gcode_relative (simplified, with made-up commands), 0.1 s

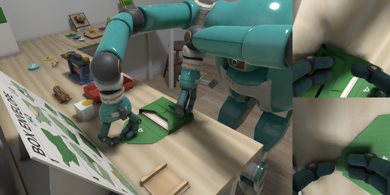R 621 -96 6, -5 -1 -100, -100 2 5, 18, tips 0 -18 129, 12 17 130, -12 17 130. L 430 -30 30, 31 7 -95, 86 40 31, 26, tips 0 23 130, 12 -20 130, -12 -21 131. Base. Camera 844 329 436, -52 -68 -53, -77 64 -7

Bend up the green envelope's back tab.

T1 G91 G1 X0.0 Y-0.1 Z-1.5
T2 G91 G1 X0.0 Y0.0 Z0.0 A0.0 B0.0 C0.0 S30.1
